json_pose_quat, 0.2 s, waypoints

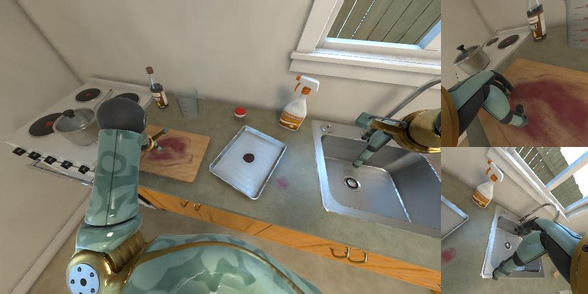R 408 -256 305, 1 0 -100, 89 -45 0, 81, tips 13 -10 103, 18 89 104, 3 90 105. L 429 392 67, 27 -14 -95, -37 -93 3, 22, tips 13 -16 91, 14 -63 91, 5 -36 62. Camera 128 19 591, 57 15 -81, 26 -97 0
{"right": {"position": [0.408, -0.256, 0.305], "rotation": [0.001, 0.852, 0.523, 0.003], "gripper": 0.081, "thumb": [0.013, -0.010, 0.103], "index": [0.018, 0.089, 0.104], "middle": [0.003, 0.090, 0.105]}, "left": {"position": [0.429, 0.392, 0.067], "rotation": [0.045, 0.970, -0.185, 0.149], "gripper": 0.022, "thumb": [0.013, -0.016, 0.091], "index": [0.014, -0.063, 0.091], "middle": [0.005, -0.036, 0.062]}}

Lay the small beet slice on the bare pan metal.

{"left": {"position": [0.419, 0.441, 0.066], "rotation": [0.028, 0.981, -0.126, 0.148], "thumb": [0.013, -0.015, 0.091]}}
